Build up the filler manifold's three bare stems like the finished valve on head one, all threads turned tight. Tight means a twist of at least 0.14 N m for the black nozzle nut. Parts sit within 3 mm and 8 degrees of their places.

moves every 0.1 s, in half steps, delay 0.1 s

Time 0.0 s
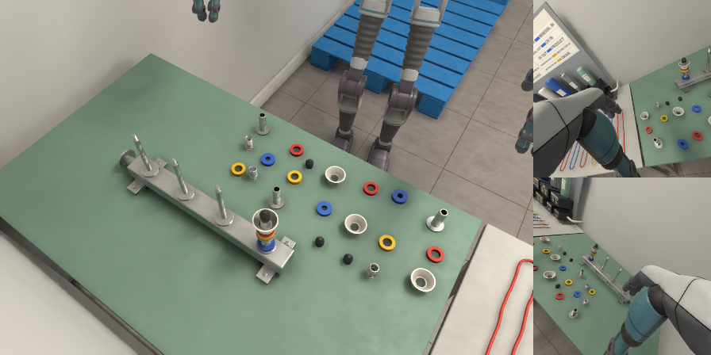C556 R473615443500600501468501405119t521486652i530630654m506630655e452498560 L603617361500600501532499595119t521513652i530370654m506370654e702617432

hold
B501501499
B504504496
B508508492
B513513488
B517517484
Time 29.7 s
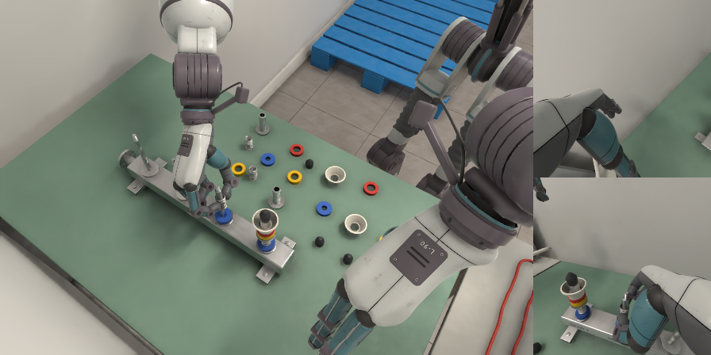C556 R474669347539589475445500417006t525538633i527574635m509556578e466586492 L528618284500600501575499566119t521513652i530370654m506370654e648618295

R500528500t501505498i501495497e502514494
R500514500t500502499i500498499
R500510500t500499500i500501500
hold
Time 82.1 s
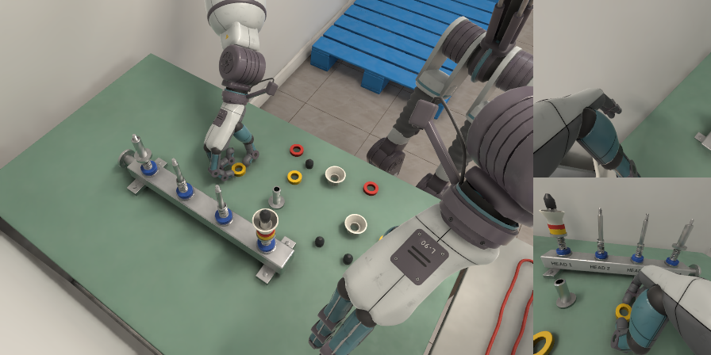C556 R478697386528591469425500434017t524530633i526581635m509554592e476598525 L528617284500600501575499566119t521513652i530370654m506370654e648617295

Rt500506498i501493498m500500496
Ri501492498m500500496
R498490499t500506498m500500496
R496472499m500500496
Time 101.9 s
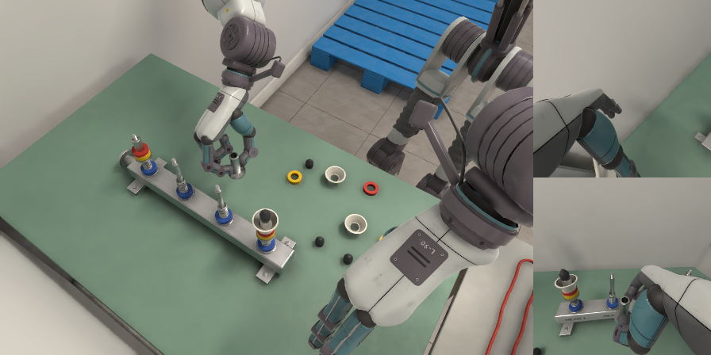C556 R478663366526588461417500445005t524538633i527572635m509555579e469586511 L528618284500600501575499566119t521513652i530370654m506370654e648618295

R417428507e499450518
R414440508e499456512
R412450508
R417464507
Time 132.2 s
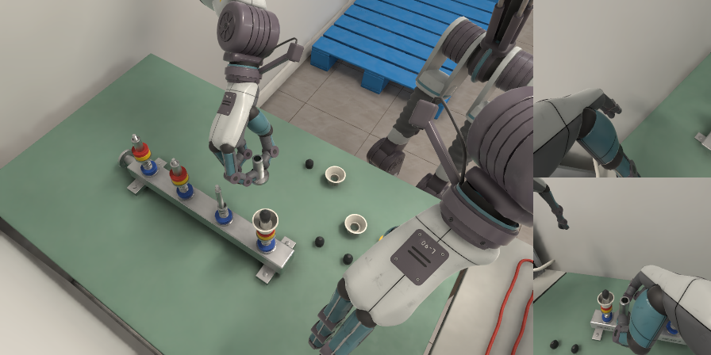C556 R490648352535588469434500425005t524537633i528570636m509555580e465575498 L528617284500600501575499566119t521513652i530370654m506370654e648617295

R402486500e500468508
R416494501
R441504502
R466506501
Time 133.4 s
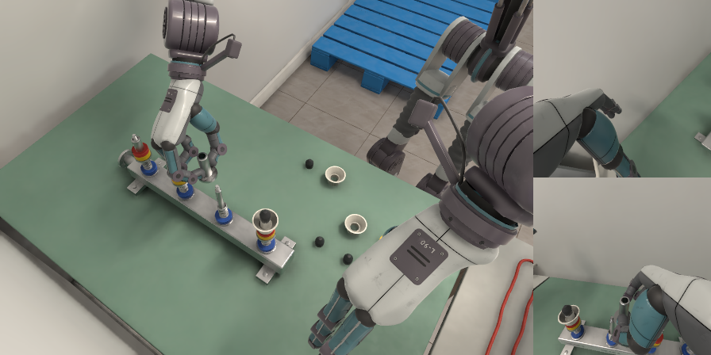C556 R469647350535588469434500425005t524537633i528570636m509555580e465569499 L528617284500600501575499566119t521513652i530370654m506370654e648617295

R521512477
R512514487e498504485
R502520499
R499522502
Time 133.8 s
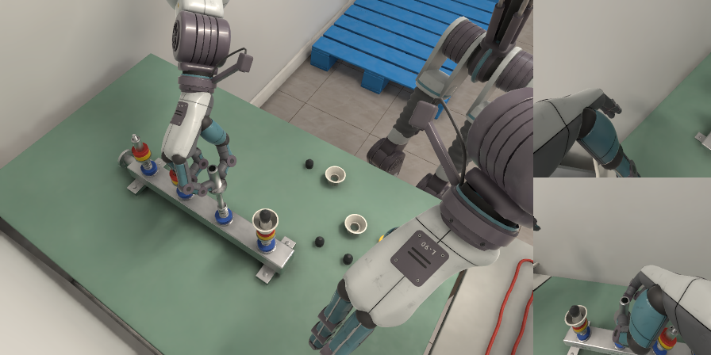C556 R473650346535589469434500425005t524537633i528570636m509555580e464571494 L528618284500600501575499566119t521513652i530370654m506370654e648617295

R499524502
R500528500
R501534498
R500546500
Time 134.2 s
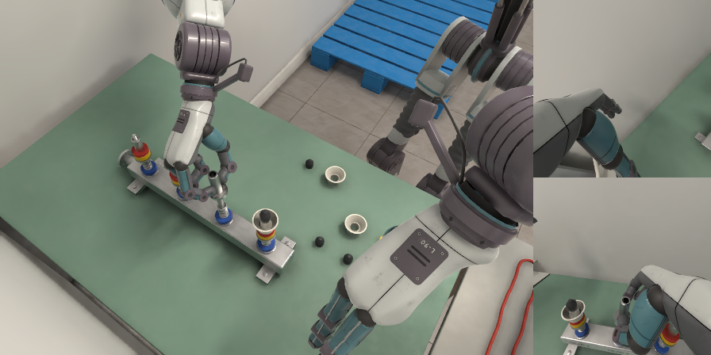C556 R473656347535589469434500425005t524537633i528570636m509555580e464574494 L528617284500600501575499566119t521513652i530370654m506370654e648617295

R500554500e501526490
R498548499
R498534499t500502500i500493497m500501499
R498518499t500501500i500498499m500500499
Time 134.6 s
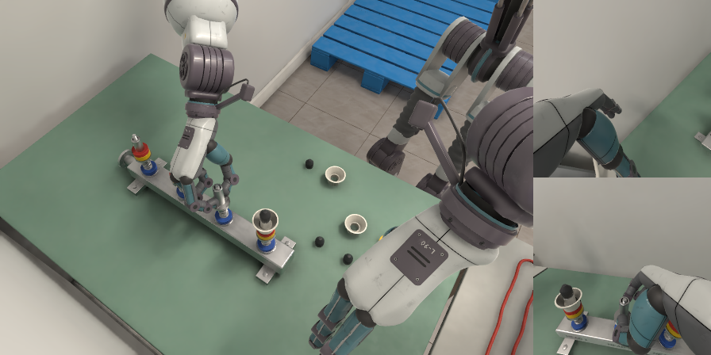C556 R473665347535589469434500425005t524537633i528570636m509555580e465580492 L528618284500600501575499566119t521513652i530370654m506370654e648618295

R500512500t500500499i500501500m500499500
R500506500t500500499m500499501
Rt500499499i500501500
Rt500499500i500501500
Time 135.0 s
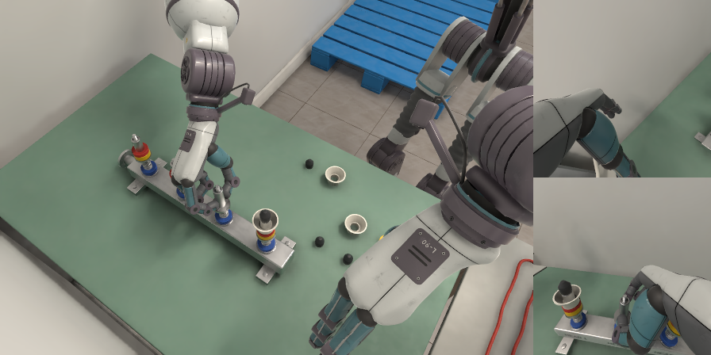C556 R473668347535588469434500425007t525536633i528571636m509555579e465581492 L528617284500600501575499566119t521513652i530370654m506370654e648618295

Rt500497500i500503500
Rt500493500i500509499m500500504
Rt499491499i498513499m500500507
Rt500494500m500500507
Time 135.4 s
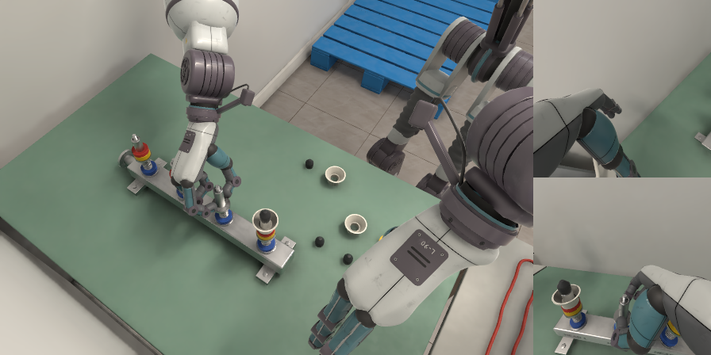C556 R473668347535588469434500425015t525530633i528577635m509554582e465582492 L528617284500600501575499566119t521513652i530370654m506370654e648618295

Rt499500500i498505500m500500507
R494488505t500499501i499504500m500500506
R488472511t500495504i499506500
R486450521500498500500t500495503i499506500m500500503
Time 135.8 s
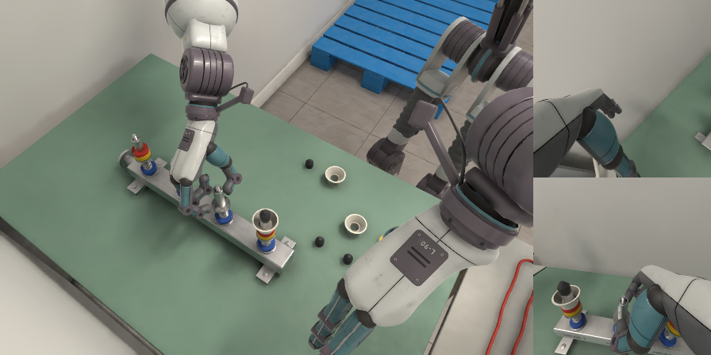C556 R472666347535589469434500425024t524526633i525586635m509554591e465581492 L528618284500600501575499566119t521513652i530370654m506370654e648618295

R488436528t500498501e499450531
R499434525500496500500t500501498
R515442519500494500500
R540462512502494501500t500501498
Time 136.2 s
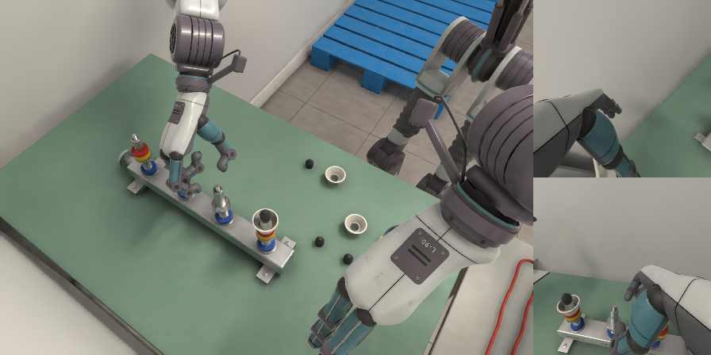C556 R470655352535589469435499424029t524523635i525591635m509554593e465572498 L528617284500600501575500566119t521513652i530370654m506370654e648617295

R557470504502494501500
R574484497502492501500e498494493
R588496490500490500500e497502480
R600510486500488500500
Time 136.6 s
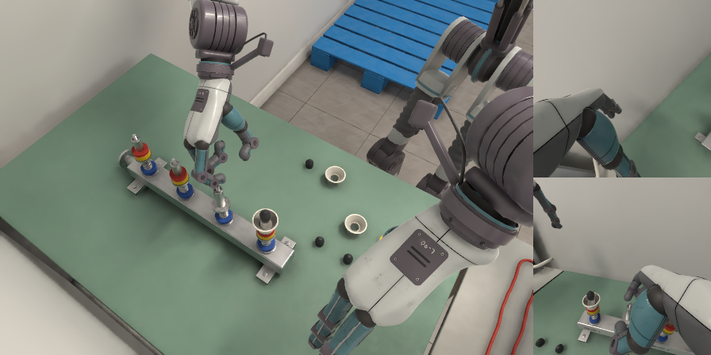C556 R484648353536589472440500420028t524524633i525591635m509554593e465570500 L528618284500600501575499566119t521513652i530370654m506370654e648618295

R604518480502488501500
R606526479502488501500
R606526479502488501500e499530448
R606528479500486500500e500528444
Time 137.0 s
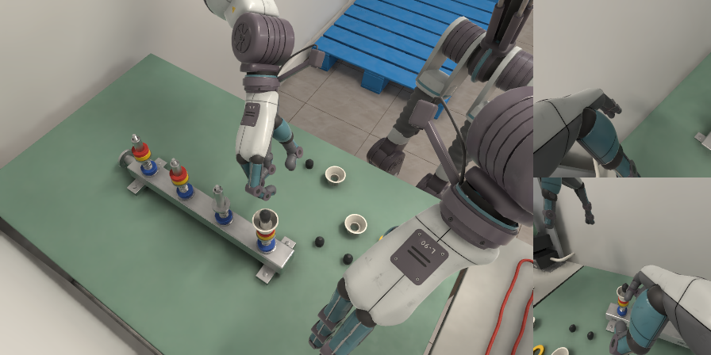C556 R507652350538590476447500415028t524524633i525591635m509554593e464575493 L528618284500600501575499566119t521513652i530370654m506370654e648618295

R607528477499486502500e503534440
R604536478501488502500e506542437
R602538480500488500500e508544436
R597548483500488500500
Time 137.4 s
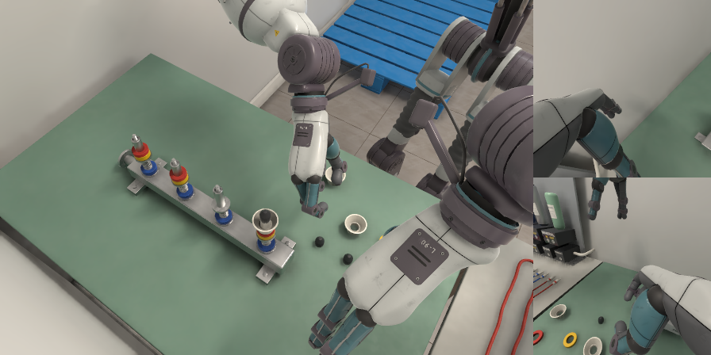C556 R530659345538590481455500411028t524524633i525591635m509554593e465583479 L528617284500600501575499566119t521513652i530370654m506370654e648617295

R590554483500488500500
R580558482499490502500
R569570485501490502500e523556450
R555576491502492501500e524552461
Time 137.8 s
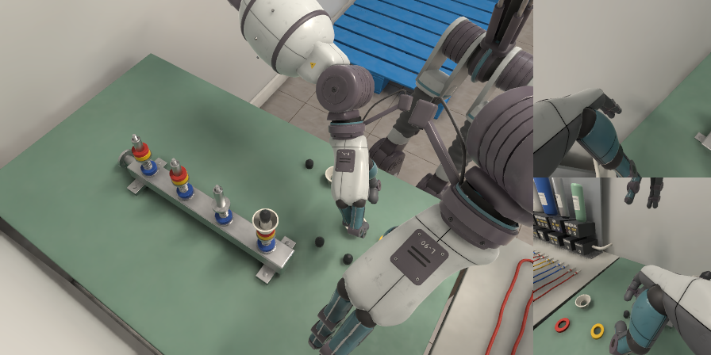C556 R549671342539591484463500407028t524524633i525591635m509554593e468595467 L528617284500600501575499566119t521513652i530370654m506370654e648618295

R538576492500494500500e522552475
R524570497500494500500e518548489
R511556499e514536496
R501530498e508518500
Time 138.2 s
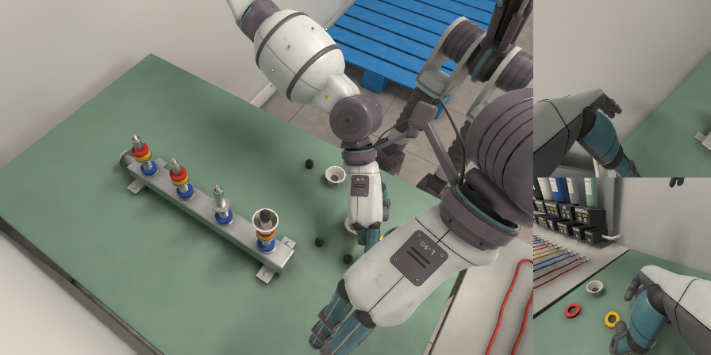C556 R556685341540591487468501405028t524524633i525591635m509554593e473606460 L528618284501600501575499566119t521513652i530370654m506370654e648618295

R499514502e503508503
Re499502502
R500500500
hold
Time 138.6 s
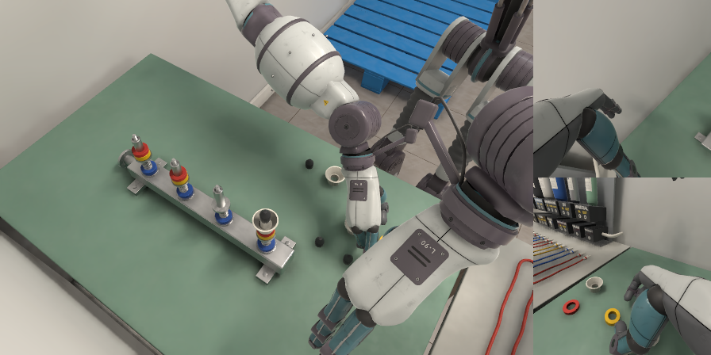C556 R556689341540591487468500405028t524524633i525591635m509554593e474608460 L528618284500600501575499566119t521513652i530370654m506370654e648617295

R507500498
R516506494i500499500
R523516492t500504500i500496500
R526528491i501495500
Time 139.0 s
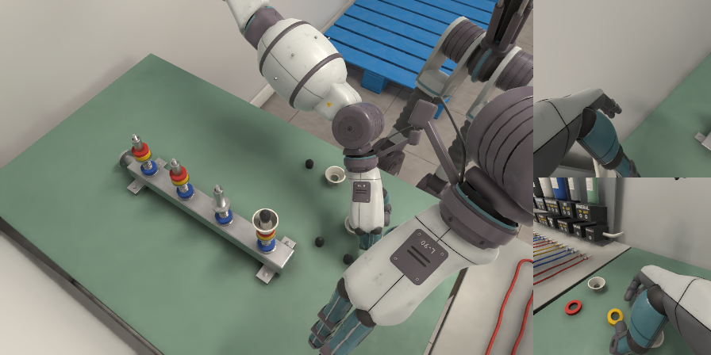C556 R558690340540591487468500405028t524524633i525591635m509554593e475609459 L528617284500600501575499566119t521513652i530370654m506370654e648617295

R519532493t500504500i501495500
R509528496t500504500i501495500e510520495
R504518499i500495500e505508497
Rt500503500i500495500
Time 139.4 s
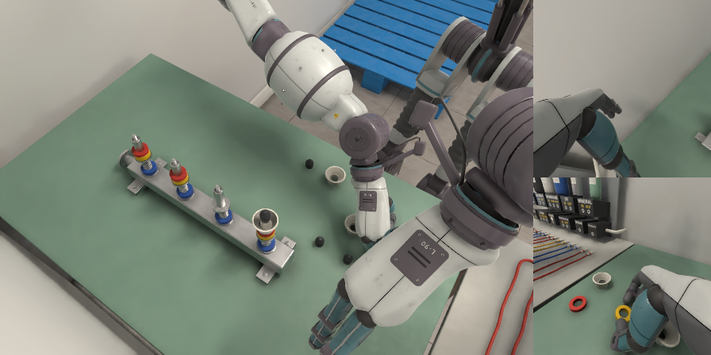C556 R562696339540591487468501405019t524529633i526584635m509554593e478615457 L528618284500600501575499566119t521513652i530370654m506370654e648618295

Rt500503500i500495500
Rt500499500i500499500
Rt500501499i500498498m500500498
Rt501505498i501495497m500499496
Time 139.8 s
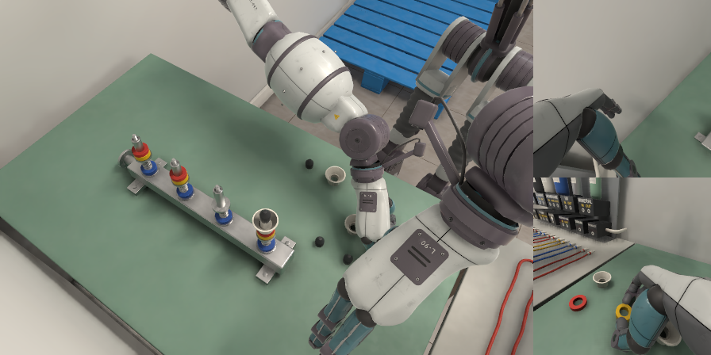C556 R562697339540591487468500405017t524531633i526581636m509554593e478615457 L528617284500600501575499566119t521513652i530370654m506370654e648617295

hold
Rt500507498i501493498m500500496
Rm500500496
R498488499m500500496
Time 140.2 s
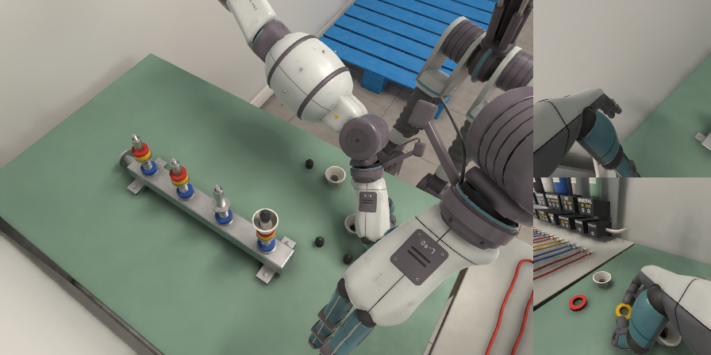C556 R562697339540591487468500405015t525533633i526581635m509554588e478615457 L528617284500600501575499566119t521513652i530370654m506370654e648617295

R494472500m500500496
R480450503500502500500
R465432506500504500500m500500496e474446517
R447424510500504500500e467432526
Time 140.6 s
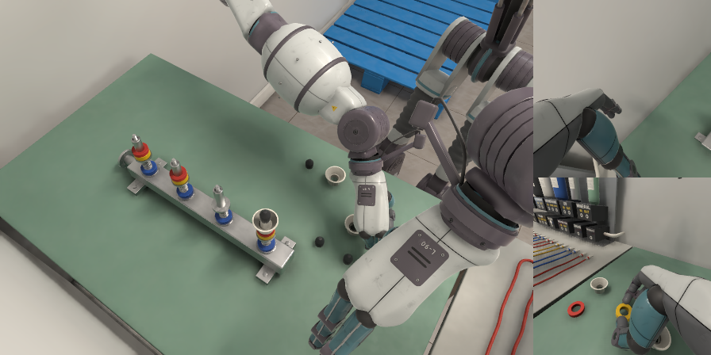C556 R559689339540591486467500406014t524533633i526581635m509554583e476612458 L528617284500600501575499566119t521513652i530370654m506370654e648617295

R435424510500504500500m500501497e467428534
R426430512500506500500e470430539
R420430510500508500500
R418434511501508498500m500501498
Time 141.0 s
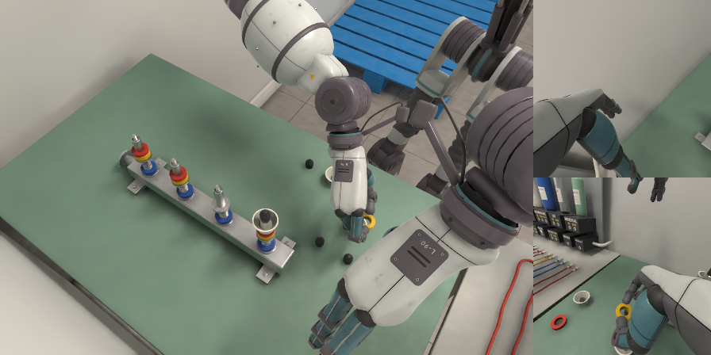C556 R544673341539591484463499407015t524533633i526581635m509555580e469597465 L528617284500600501575499566119t521513652i530370654m506370654e648618295

R418438511501506498500
R416440511500508500500e483432543
R413442512502508501500
R413444514502508501500
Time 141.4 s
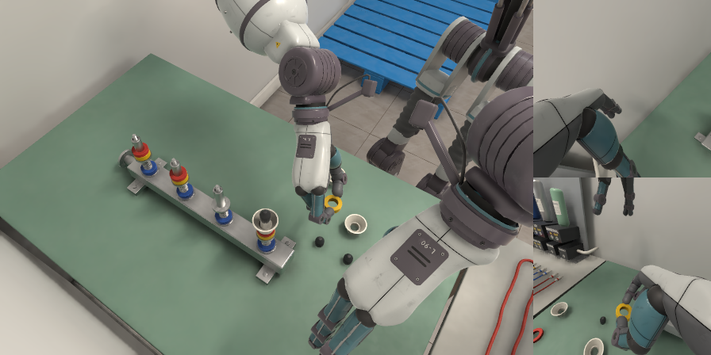C556 R526660343538591481457500410015t524533633i526581635m509556578e465583475 L528618284500600501575499566119t521513652i530370654m506370654e648618295

R411446513500508500500
R409452513500508500500
R406456514500508500500e499450539
R404464514502508501500
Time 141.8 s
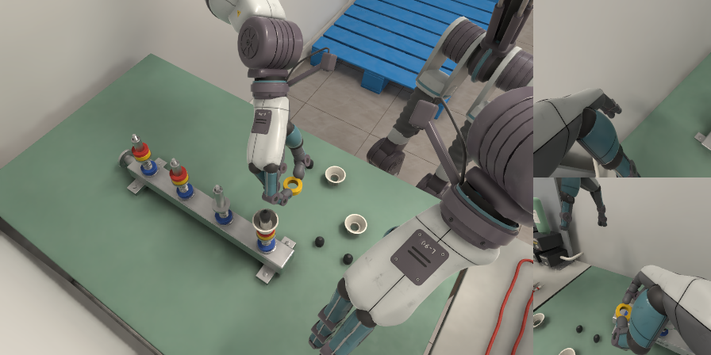C556 R507649346537591479452500412015t524533633i526581635m509556578e464572485 L528617284500600501575499566119t521513652i530370654m506370654e648618295

R402470513502506501500
R404486514500506500500
R404494514500506500500e501486523
R409510513500506500500e501490517
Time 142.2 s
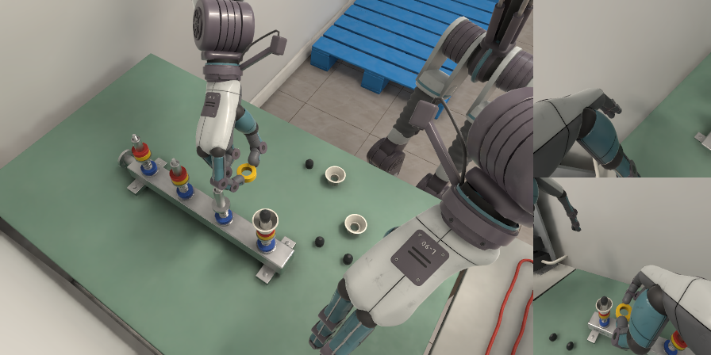C556 R486644349536591478447500415015t524533633i526581635m509556578e464565493 L528618284500600501575499566119t521513652i530370654m506370654e648618295

R418520511499506502500e501500511
R437526509e500506506
R455524505
R474514503500502500500
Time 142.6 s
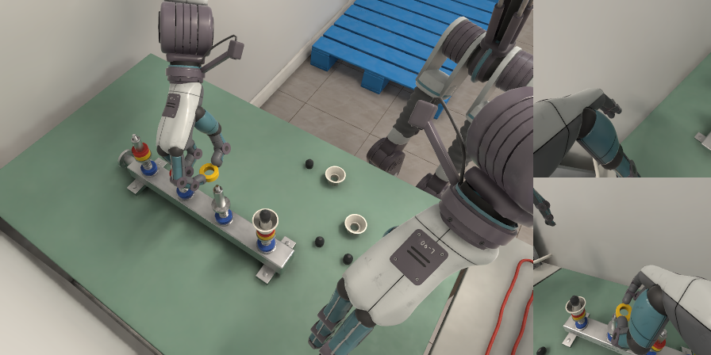C556 R470648351535591477445500417015t524533633i526581635m509556578e464564495 L528618284500600501575499566119t521513652i530370654m506370654e648618295

hold
R499502502
hold
hold
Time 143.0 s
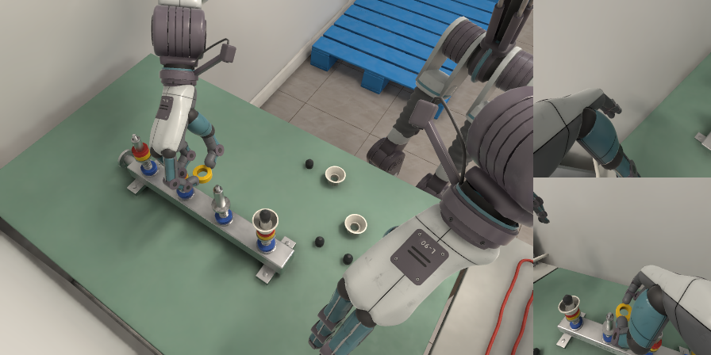C556 R467649351535591477444500417015t524533633i526581635m509556578e464565495 L528617284500600501575499566119t521513652i530370654m506370654e648618295

hold
R513502491
R527504485
R532506482
R528508483
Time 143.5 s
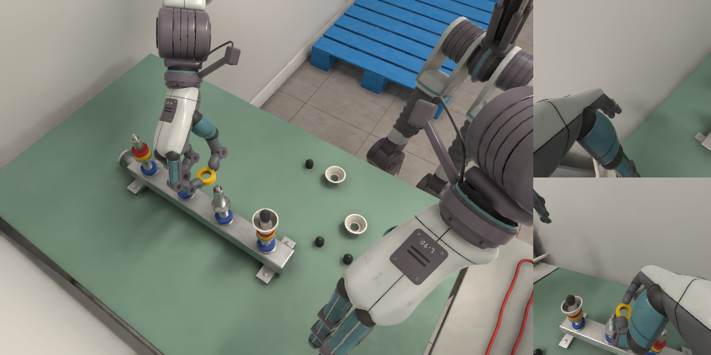C556 R469649350535591477444500417015t524533633i526581635m509556578e464566494 L528617284500600501575499566119t521513652i530370654m506370654e648618295

R516514488
R505520497
R499524502
R499524502e500506494
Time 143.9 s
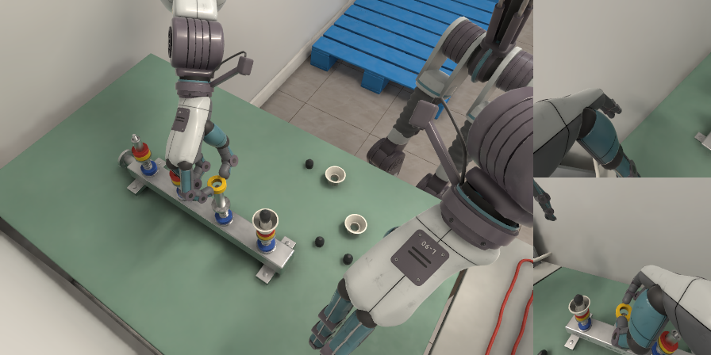C556 R474653347535591477444500417015t524533633i526581635m509556578e464568491 L528617284500600501575499566119t521513652i530370654m506370654e648618295

R498524499
R499528498
R502544499
R502552501
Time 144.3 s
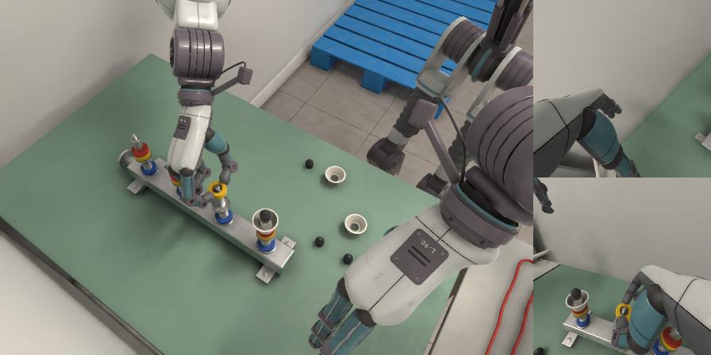C556 R474657347535591477444500417015t524533633i526581635m509556578e464570490 L528617284500600501575499566119t521513652i530370654m506370654e648618295

R500546500
R498530499t500504498i501494498
R500516500t500501499i500498499
R499510502t500499500i500501500
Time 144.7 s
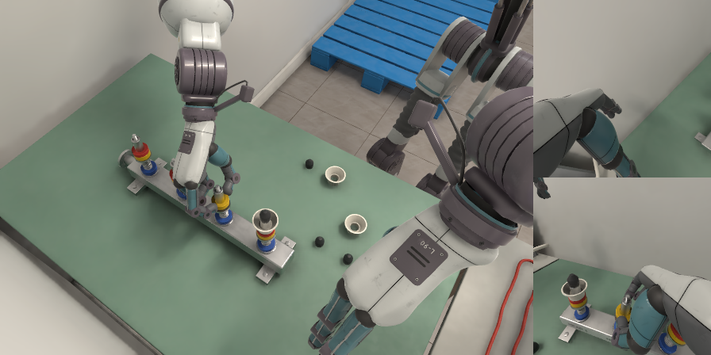C556 R474667347535591477444500417015t524533633i526581635m509556578e464576489 L528617284500600501575499566119t521513652i530370654m506370654e648618295

R500506500
Rt500498500i500501500
Rt500498500i500501500
Rt500496501i500503500
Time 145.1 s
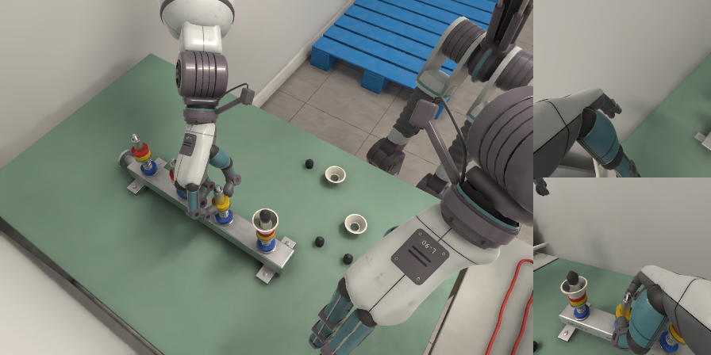C556 R474669347535591477444500417017t524532633i526583635m509556578e464577488 L528617284500600501575499566119t521513652i530370654m506370654e648618295

Rt500492502i499508500m500499504
Rt500492501i499509500m500499507
Rt500497499i499506499m500501509
R499494502i500502500m500500508e500488500
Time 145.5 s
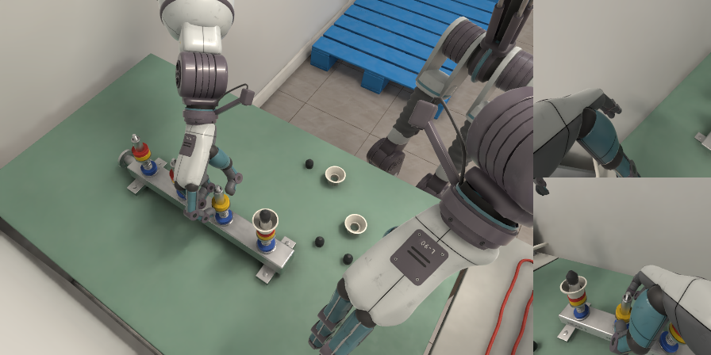C556 R474669347535591477444500417028t524524635i525590636m509555582e464577488 L528617284500600501575499566119t521513652i530370654m506370654e648618295

R497478503m500500507
R495456503500498500500
R500438508500492500500m500500503
R505424506500488500500
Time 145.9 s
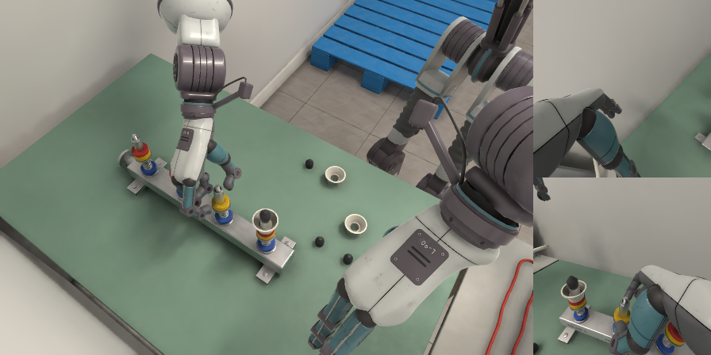C556 R473664348535591477444500417029t524524633i525592635m509555591e464573489 L528617284500600501575499566119t521513652i530370654m506370654e648617295

R513426504500486500500e498448506
R525440501502484499500
R538452497502484499500
R550464492500482500500
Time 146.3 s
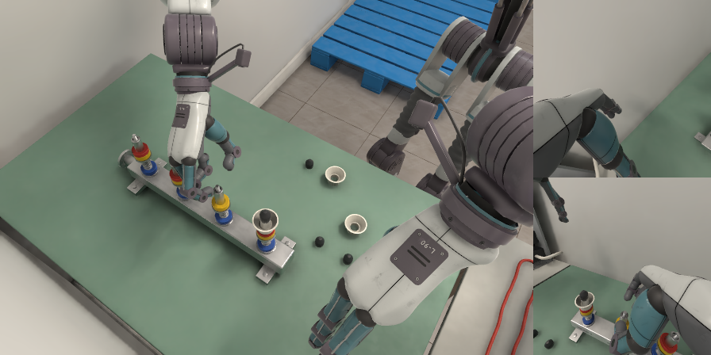C556 R476649349537591480453500412029t524525633i525592635m509555593e464563492 L528618284500600501575499566119t521513652i530370654m506370654e648618295

R562482489500480500500
R573496486501478498500
R587510482501474498500e499506462
R595524480500470500500e499512452
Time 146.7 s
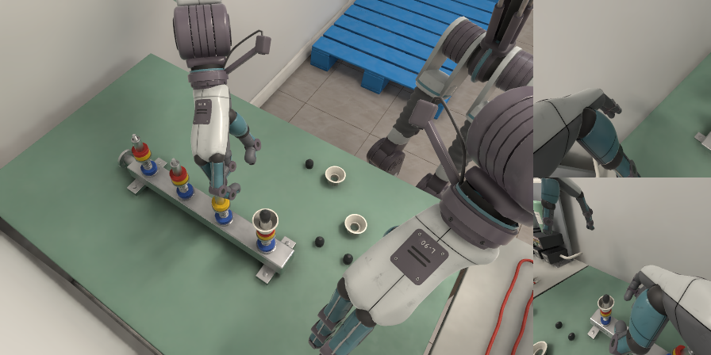C556 R487644347539591485464500407029t524525633i525592635m509555593e463562488 L528617284500600501575499566119t521513652i530370654m506370654e648618295

R598534479500468500500e499522446
R596540478501468498500e500532442
R596542478501466498500e503536438
R596538478500466500500e508538436
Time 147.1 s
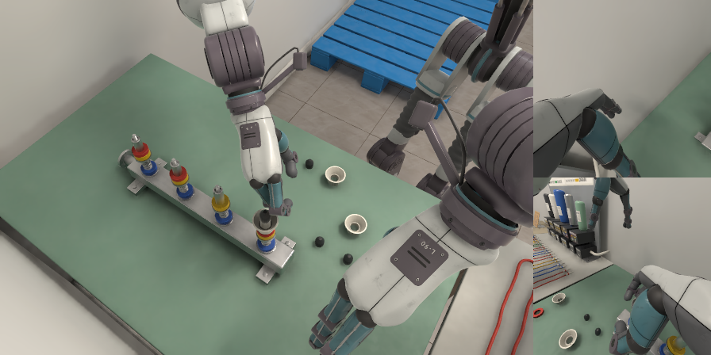C556 R510651343542591496489500401029t524524633i525592635m509555593e463566477 L528618284501600501575499566119t521513652i530370654m506370654e648618295

R596540478500466500500e511544432
R597542476499466498500e514548431
R596544478501466498500
R596540478500466500500
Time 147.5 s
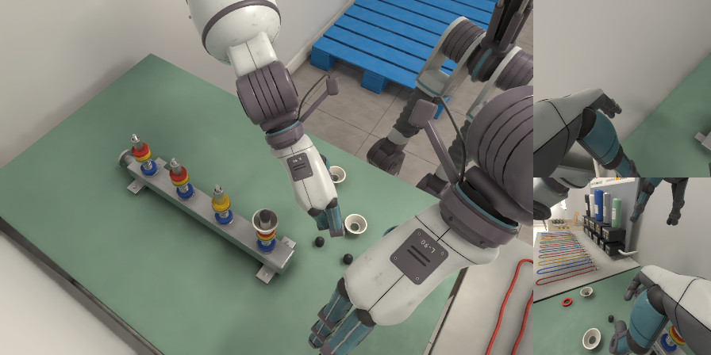C556 R528659340541591505512501401029t524524633i525592635m509555593e466575462 L528617284500600501575499566119t521513652i530370654m506370654e648617296

R598540479500466500500
R596542478498468499500e529548423
R596542478498470499500e533544422
R595546480500470500500e539546424
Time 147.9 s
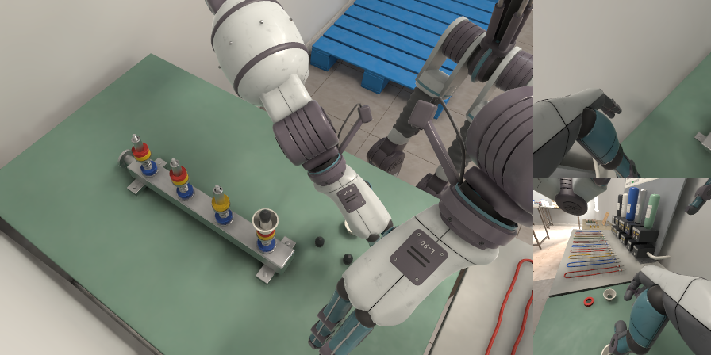C556 R552669335539591517539500408029t524524633i525592635m509555593e471586446 L528617284500600501575499566119t521513652i530370654m506370654e648617295

R594548479500472500500e545548424
R591552481500474500500e548548429
R584556483500476500500e548550435
R569552485500482500500e545546446
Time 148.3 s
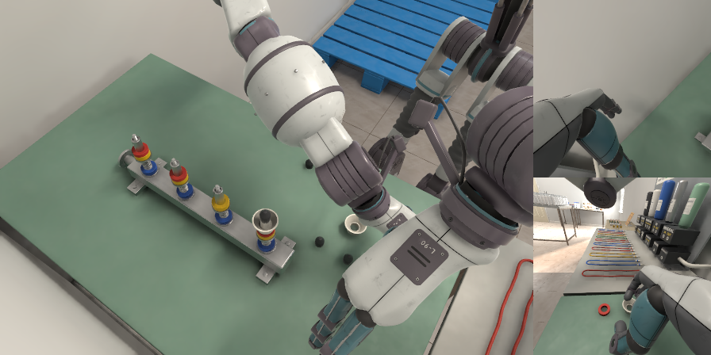C556 R572679331534591525558500419029t524524633i525592635m509555593e481596430 L528618284500600501575499566119t521513652i530370654m506370654e648617295

R545544490500490500500e532536468
R520532495498494499500e519522485
R506516500498498499500e507510496
Re502504501
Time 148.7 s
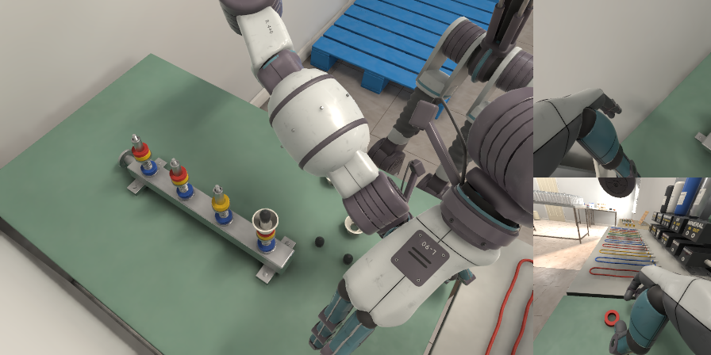C556 R582689329532591528566500425029t524525633i525592635m509555593e488604421 L528617284500600501575499566119t521513652i530370654m506370654e648617295

hold
hold
R508504507
R515510513t500502500i500499500
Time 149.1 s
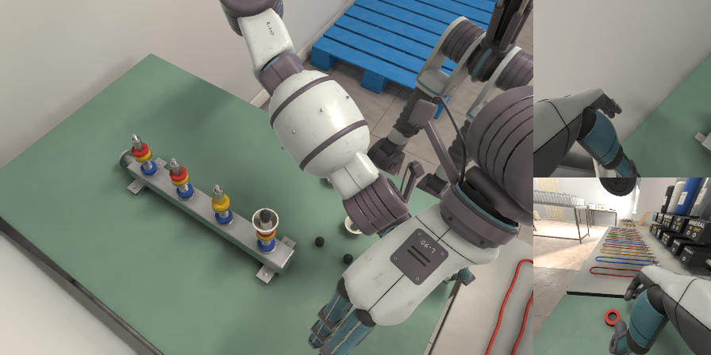C556 R583689329532591528566500425029t524525633i525592635m509555593e488604421 L528617284500600501575499566119t521513652i530370654m506370654e648617296

R518522518t500505500i500496500
R518530518t500505500i500495500
R513532512t500504500i501495500
R507528504t500503500i501495500
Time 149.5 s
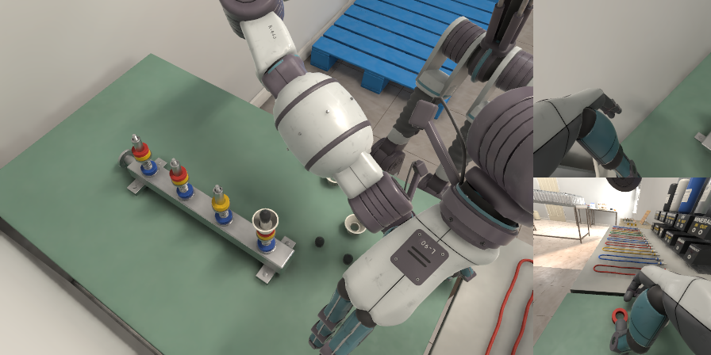C556 R586693332532591528566500425023t524528633i525589635m509555593e489607422 L528617284500600501575499566119t521513652i530370654m506370654e648617295

R502516501i501495500
Rt500502500i500495500
R498500499t499502500i500495500
Rt500499499i500499499
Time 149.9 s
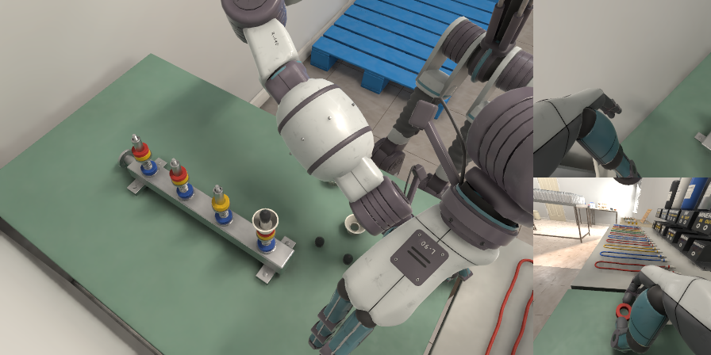C556 R587697333532591528566500425017t524531633i526583636m509555593e490609422 L528617284500600501575499566119t521513652i530370654m506370654e648617295

Rt500501499i500498498m500500498
Rt501504499i501496498m500499496
hold
Rt500505499i501495499m500500496
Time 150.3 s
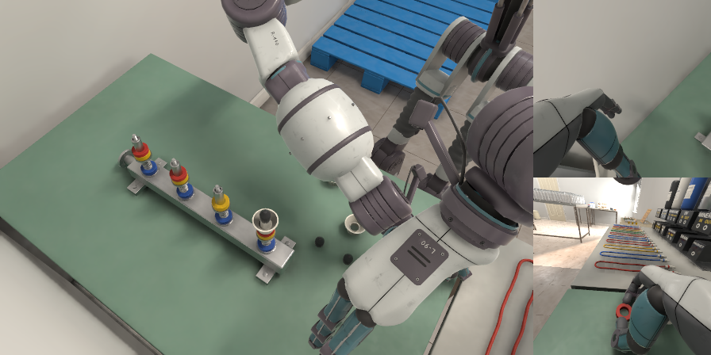C556 R587697333532591528566500425016t525531633i526582635m509555591e490609422 L528617284500600501575499566119t521513652i530370654m506370654e648617295

R500498500i501494498m500500496
R493484502t500505498m500500496
R480466503500502500500i501493498m500500496e481470507
R455448505500508500500t500506498m500500496
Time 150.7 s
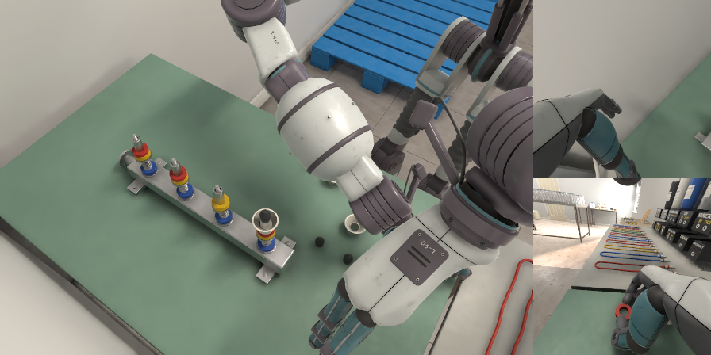C556 R586696333532591528566500425015t525533633i526581635m509554586e489609423 L528618284500600501575499566119t521513652i530370654m506370654e648617295

R433438509500514500500t499503499i500495499m500500496
R415436513500518500500m500501497
R408438515500518500500i500496499e452448563
R406440514500520500500i501496498m500501500e456448566
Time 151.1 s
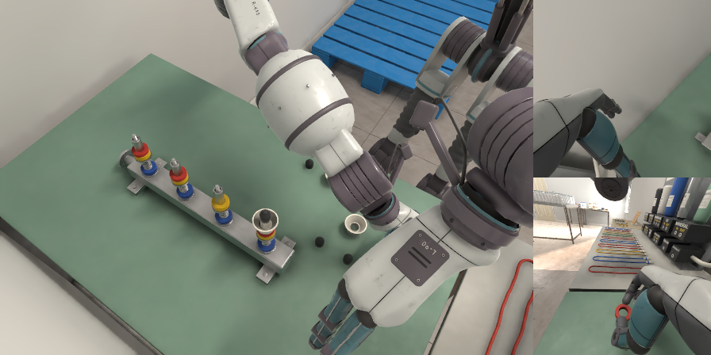C556 R573684334534591524559500419015t525533634i526581636m509555581e480599432 L528617284500600501575499566119t521513652i530370654m506370654e648617295

R404442514502522501500e459454569
R404446516502524499500i501495498e465458571
R402448515501524498500i501496498e469458570
R402444513500524500500
